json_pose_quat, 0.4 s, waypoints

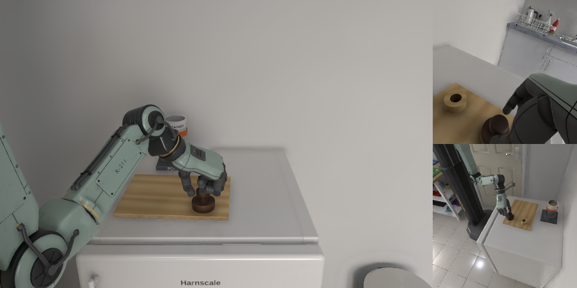R 574 -212 66, 31 7 -95, 21 -98 0, 27, tips 20 25 149, 20 89 150, 8 52 88, -13 49 79. Camera -272 -370 551, 91 14 -39, 15 -99 0
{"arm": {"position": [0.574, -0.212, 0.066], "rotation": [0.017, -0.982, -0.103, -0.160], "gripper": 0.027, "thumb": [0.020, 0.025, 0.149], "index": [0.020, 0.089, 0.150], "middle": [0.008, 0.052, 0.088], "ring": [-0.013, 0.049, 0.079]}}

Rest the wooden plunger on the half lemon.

{"arm": {"position": [0.578, -0.212, 0.062], "rotation": [0.017, -0.981, -0.103, -0.161], "gripper": 0.018, "thumb": [0.020, 0.030, 0.149], "index": [0.020, 0.082, 0.150], "middle": [0.008, 0.052, 0.089], "ring": [-0.013, 0.049, 0.080]}}
